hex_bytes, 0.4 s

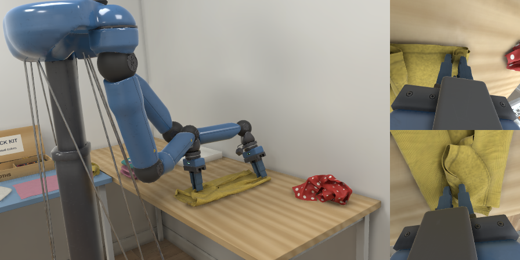R -28 535 1416, 8 99 -11, 57 -14 -81, 16. L 258 543 1535, 29 91 -29, 53 -40 -74, 16. Base. Camera 1368, -1 20 98, 100 7 0

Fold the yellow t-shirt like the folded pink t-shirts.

7F97CF8188B8809801C397FF7DC7F88DB81A7FBC42800800800
